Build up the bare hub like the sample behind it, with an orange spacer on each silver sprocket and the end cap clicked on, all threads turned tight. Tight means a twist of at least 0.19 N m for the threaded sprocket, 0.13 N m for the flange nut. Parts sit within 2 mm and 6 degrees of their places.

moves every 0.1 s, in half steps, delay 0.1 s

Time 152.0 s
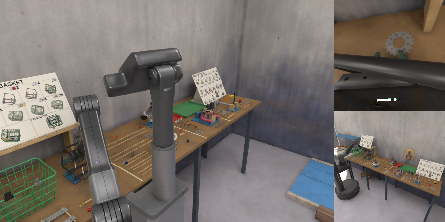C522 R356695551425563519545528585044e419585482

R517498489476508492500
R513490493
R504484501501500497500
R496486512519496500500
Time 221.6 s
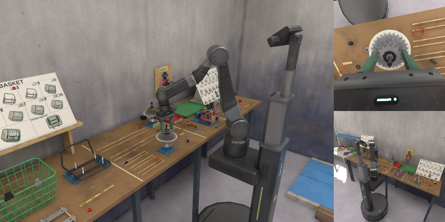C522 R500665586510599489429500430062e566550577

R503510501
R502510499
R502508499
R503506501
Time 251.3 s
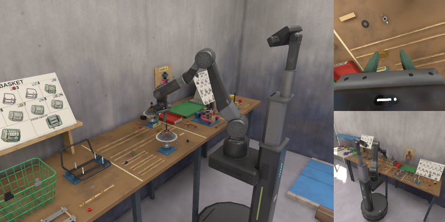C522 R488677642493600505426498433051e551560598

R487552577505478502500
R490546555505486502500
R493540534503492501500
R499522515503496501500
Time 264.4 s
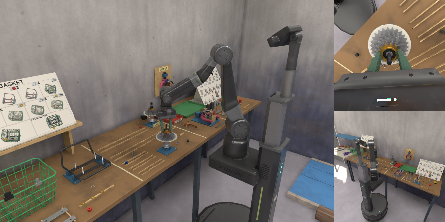C522 R499664587500600500400500493039e571549575

R503500503500608500500
R503500503500608500500
R503500503500608500500
R503500503500600500510
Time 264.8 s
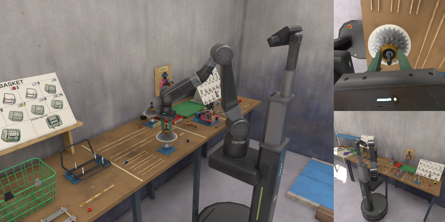C522 R499664587500600500427500568039e571549575

R503500503500562500509
hold
hold
R502498499500492500500
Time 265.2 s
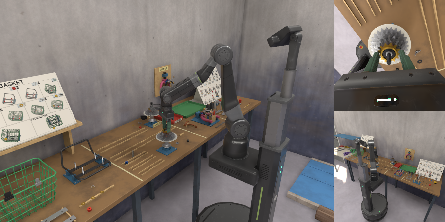C522 R499664588499600500457500590049e571549575

R502496499500454500500
R503494501500412500500
R501496502500392500500
R500498500500388500500
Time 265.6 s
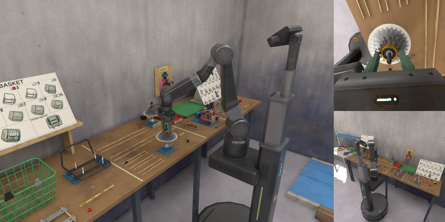C522 R499664588500600500422500563048e572549576

R502500499500388500500
R503498501500388500500
R501498502500388500500
R500500500501388502500
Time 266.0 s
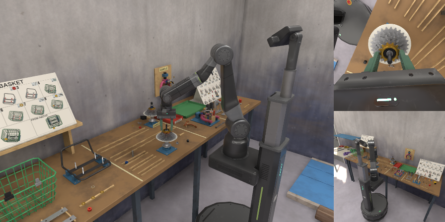C522 R499663588500600500402500483048e571549576

R502500499501388502500
R503498501500388500500
R503498501500390500500
R503500501500390500500
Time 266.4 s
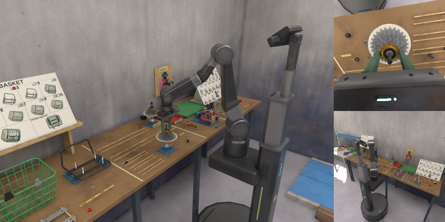C522 R499664588500600500448500415048e572549576

R502500499500388500500
R500500500500388500500
R501498502500388500500
R503498501501388502500
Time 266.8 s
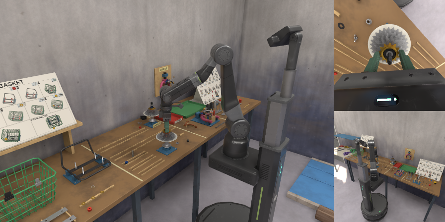C522 R499664587500600499529499404048e571549576

R503498501501388502500
R502498499500388500500
R502500499500390500500
R501500502501390502500
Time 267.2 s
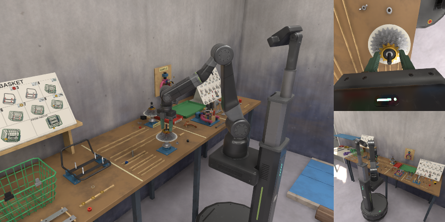C522 R499663587500600499591500458048e572549575

R501498502501388502500
R503498501500388500500
R502500499500388500500
R502500499500388500500
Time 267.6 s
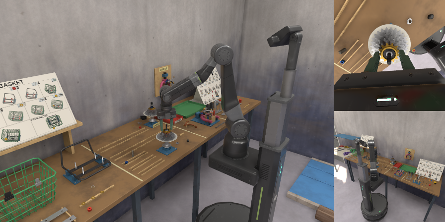C522 R499664588500600499591500540048e571549576

R503498501501388502500
R501500502501396502500
R503502501500436500500
R502504499500478500480
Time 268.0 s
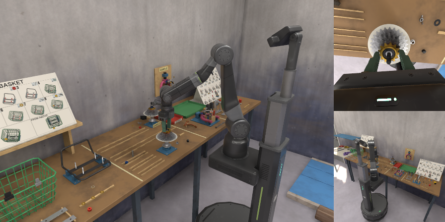C522 R499664588500600500537500593048e571549575

hold
hold
hold
hold
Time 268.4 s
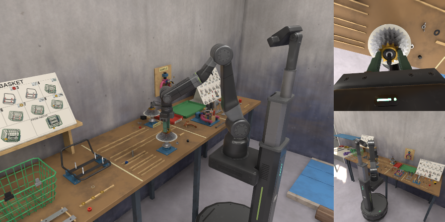C522 R499664587500600500533500594040e571549575

hold
R503498501500548500500
R503498501500594500500
R503500501500610500500
R503500501500610500500
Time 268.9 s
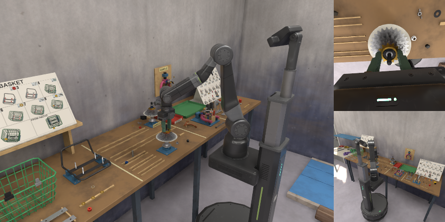C522 R499664587500600500578500563040e571549575

R503500501500612500500
R503500503500612500500
R503500503500612500500
R503500503500612500500
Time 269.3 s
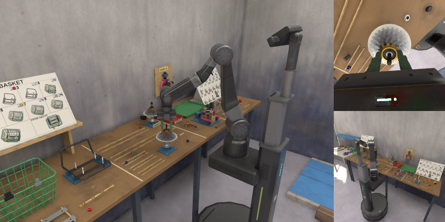C522 R499664587500600500599500483040e571549575

R503500501498612501500
R503500501498612501500
R503500503500612500500
R503500503499612498500
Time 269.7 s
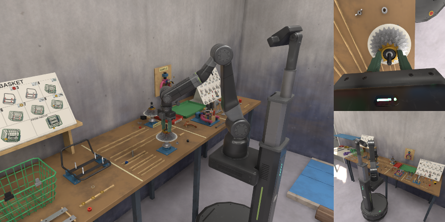C522 R499664587499600500553500415040e571549575

R503500503499612498500
R503500501500612500500
R503500501500612500500
R503500501499612498500
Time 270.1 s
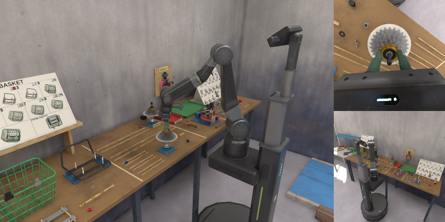C522 R499664587499600500471500404040e571549575

R503500501499612498500
R503500503500610500500
R503500503500610500500
R503500503500612500500
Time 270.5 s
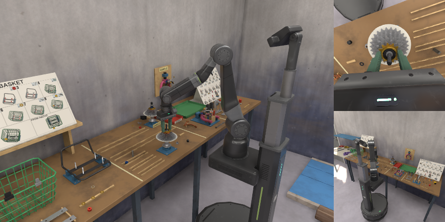C522 R499664587500600500409500457040e571549575

R503500501500612500500
R503500501500612500500
R503500501500612500500
R503500503500612500500
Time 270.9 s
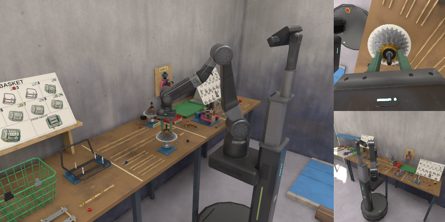C522 R499664587500600500408500540040e571549575

R503500503500612500500
R503500503500604500510
R503500501500564500509
R503500501500524500500
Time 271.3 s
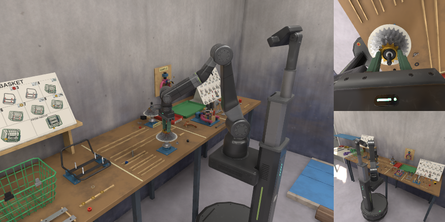C522 R499664587499600500455500589040e571549575

hold
hold
hold
R501498502500492500500
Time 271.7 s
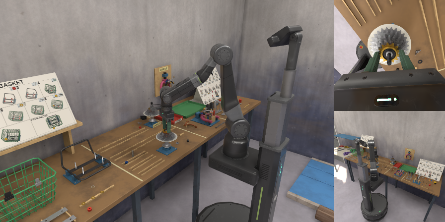C522 R499665587500600500457500590049e571549575

R501496502500452500500
R503494501500410500500
R502494499500392500500
R502498499500388500500
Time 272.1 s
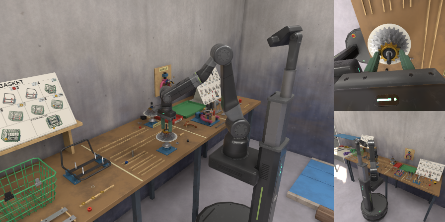C522 R499664587500600500416500554049e571549576

R500500500500388500500
R501498502500388500500
R503498501501388502500
R503500501501390502500
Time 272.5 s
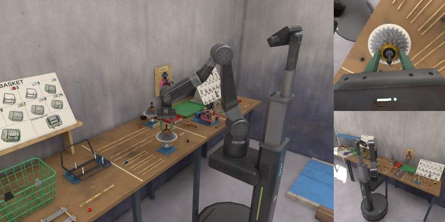C522 R499664588500600500404500472049e572549575

R502500499500390500500
R502498499500388500500
R503498501500388500500
R503500501500388500500
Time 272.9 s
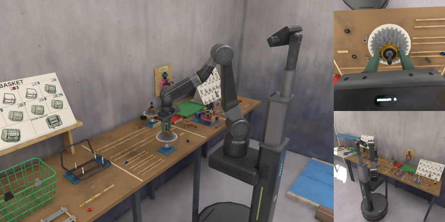C522 R499664587500600500457500410049e572549575

R501500502500388500500
R500498500500388500500
R502498499500388500500
R503500501501390502500
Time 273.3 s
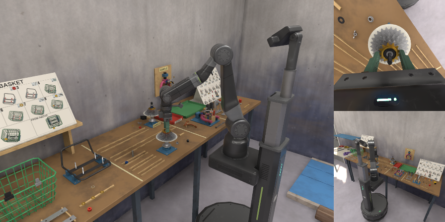C522 R499664587500600499539499408049e571549575

R503500501501390502500
R503498501500388500500
R502498499500388500500
R500500500500388500500
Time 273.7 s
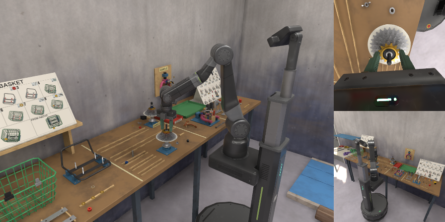C522 R499664587500600499595500468049e571549575

R501500502501388502500
R501498502501388502500
R503498501500388500500
R502500499500388500500
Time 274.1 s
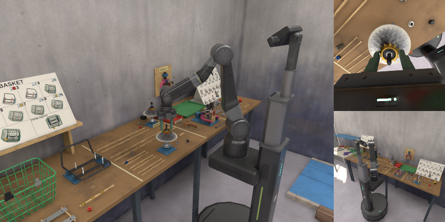C522 R499664588500600500587500550049e571549575

R502500499501390502500
R503498501501398502500
R503500501500436500500
R503504501500476500480
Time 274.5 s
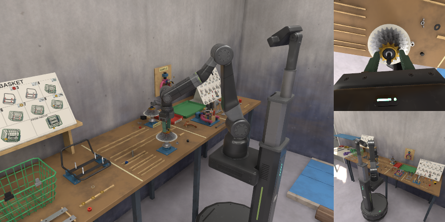C522 R499664587500600500535500594049e571549575

hold
hold
hold
hold
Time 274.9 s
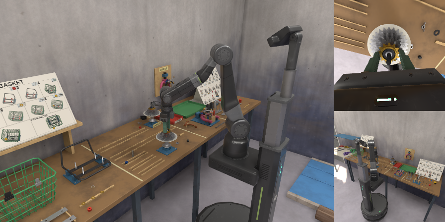C522 R499664587500600500533500594040e571549575

hold
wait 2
R501500502500548500500
R501500502500594500500
R501500502500610500500
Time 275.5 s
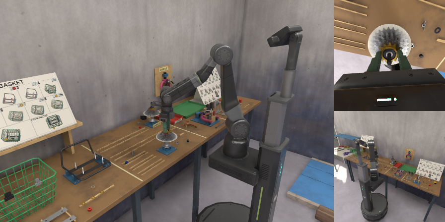C522 R499665587500600500554500584040e571549575

R503500503500612500500
R503500503500614500500
R503500503499614498500
R503500503499614498500
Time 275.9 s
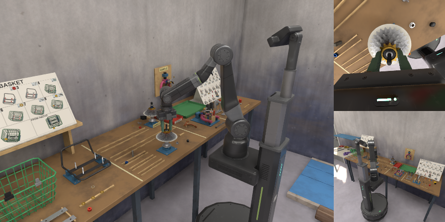C522 R499665587500600500599500516040e571549575

R503500503500614500500
R503500503500614500500
R503500503499612498500
R503500503499612498500
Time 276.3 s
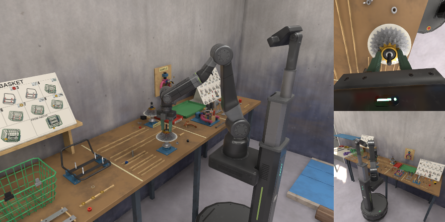C522 R499665587499600500577500436040e571549575

R503500503499614498500
R503500503499614498500
R503500503499614498500
R503500503500614500500
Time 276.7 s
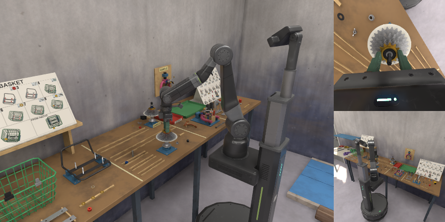C522 R499665587500600500503500400040e571549575

R503500501500612500500
R503500501498612501500
R503500501498614501500
R503500501500612500500
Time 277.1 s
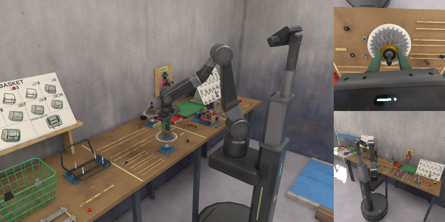C522 R499665587500600500427500432040e571549575

R503500501500612500500
R503500501500612500500
R503500501500612500500
R503500501500612500500
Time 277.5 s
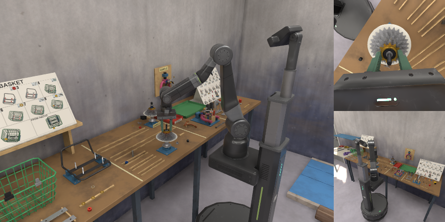C522 R499665587500600500400500510040e571549575

R503500501500612500500
R503500501500612500500
R503500501500604500510
R503500501500564500509
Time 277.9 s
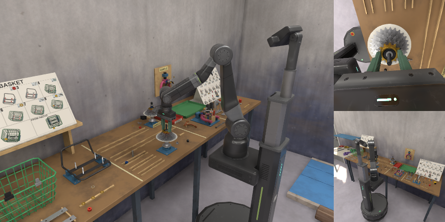C522 R499665587500600500441500581040e571549575

R503500501500522500500
hold
hold
hold
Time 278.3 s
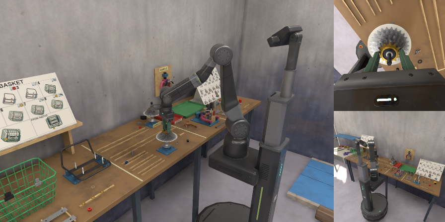C522 R499665587500600500457500590049e571549575

R501498502500492500500
R501496502500454500500
R502494499500412500500
R502494499498392501500
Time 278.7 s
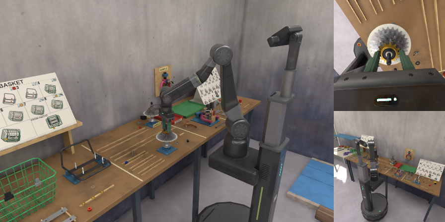C522 R499665588500600500437500577049e571549575

R503498501498388501500
R501500502501388502500
R500498500501388502500
R502498499500388500500
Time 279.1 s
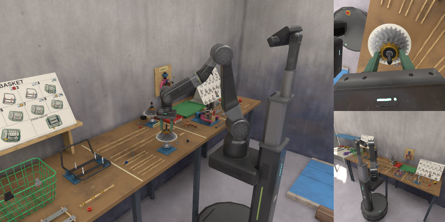C522 R499664588500600500400500504049e571549575

R503498501500390500500
R503500501500390500500
R503500501500388500500
R502500499500388500500
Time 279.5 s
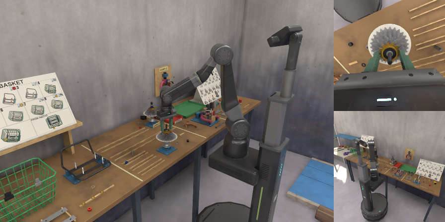C522 R499664587500600500431500428049e571549575

R500498500500388500500
R501498502500388500500
R503500501501388502500
R503500501501388502500
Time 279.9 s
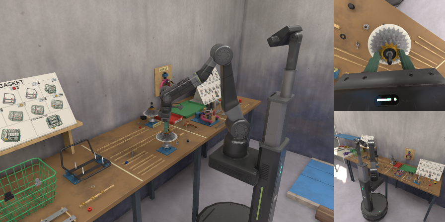C522 R499664588500600500508500400049e571549575

R502498499500388500500
R502498499500390500500
R501500502500390500500
R501498502501388502500
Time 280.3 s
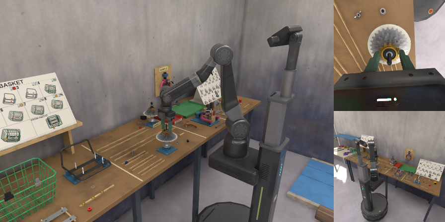C522 R499664587500600499580500440049e571549575

R503498501501388502500
R502498499500388500500
R502500499500388500500
R503500501500388500500
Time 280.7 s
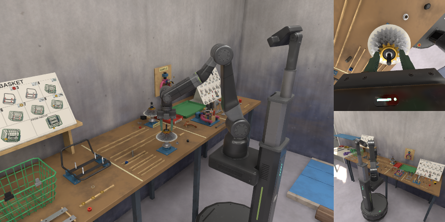C522 R499664587500600500598500520049e571549575

R503498501501388502500
R501498502501390502500
R502500499500398500500
R502502499500436500500
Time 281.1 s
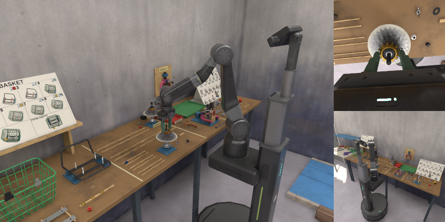C522 R499664588500600500551500586049e571549575

R501504502500476500480
hold
hold
hold
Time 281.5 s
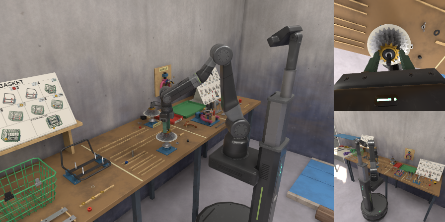C522 R499665587500600500533500594041e571549575

hold
hold
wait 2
R503498501500548500500
R503498501500594500500
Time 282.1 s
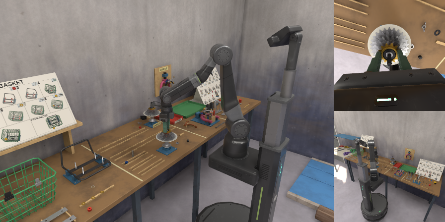C522 R499665587500600500546500589040e571549575

R503498501500610500500
R503500501500612500500
R503500501500612500500
R503500501500612500500
